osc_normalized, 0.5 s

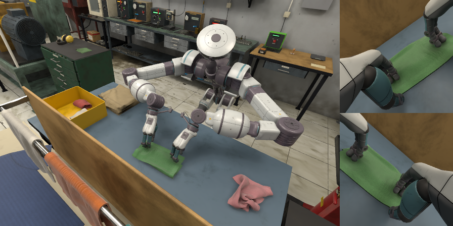R 766 -46 27, 8 3 -100, 95 30 8, 38, tips 21 29 153, 30 87 154, 6 88 154. L 736 141 24, 8 0 -100, -100 0 -8, 39, tips 21 -29 153, 30 -88 155, 6 -88 155. Base. Camera 1312 462 825, -65 -45 -61, -60 80 5

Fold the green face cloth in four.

[0.002, -0.005, -0.020, 0.000, 0.000, 0.000, 0.35, 0.000, 0.000, 0.000, 0.000, 0.000, 0.000, 0.000, 0.000, 0.000, 0.003, -0.002, -0.024, 0.000, 0.000, 0.000, 0.35, 0.006, 0.003, -0.001, 0.000, 0.000, 0.000, 0.000, 0.000, 0.000, 0.000, 0.000, 0.000]
